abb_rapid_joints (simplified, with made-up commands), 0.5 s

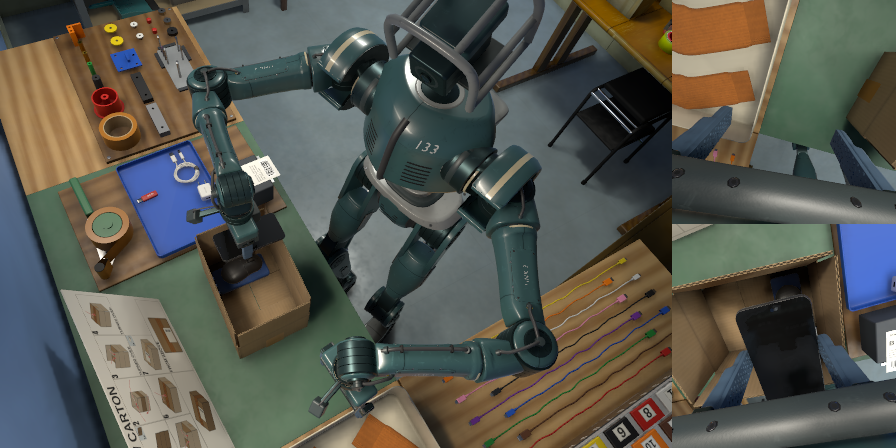R joints 82 34 -77 101 84 -100 82, 454 -128 248, 0 -2 -100, -28 -96 2, 72. L joints 87 47 -84 89 88 -95 32, 510 256 247, -1 0 -100, -17 -99 0, 110. Torso joints 469. Base. Camera 742 317 1268, -41 -28 -87, -71 70 11
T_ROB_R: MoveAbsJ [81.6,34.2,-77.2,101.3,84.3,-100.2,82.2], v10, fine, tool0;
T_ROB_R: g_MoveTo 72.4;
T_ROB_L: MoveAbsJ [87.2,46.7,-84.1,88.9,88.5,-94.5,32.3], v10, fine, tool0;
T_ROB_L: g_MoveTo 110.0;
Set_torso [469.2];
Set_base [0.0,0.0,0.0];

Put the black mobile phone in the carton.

T_ROB_R: MoveAbsJ [82.9,14.9,-80.5,79.0,80.9,-96.7,80.7], v300, fine, tool0;
T_ROB_R: g_MoveTo 60.4;
T_ROB_L: MoveAbsJ [87.4,46.6,-84.0,89.0,88.5,-94.7,32.5], v10, fine, tool0;
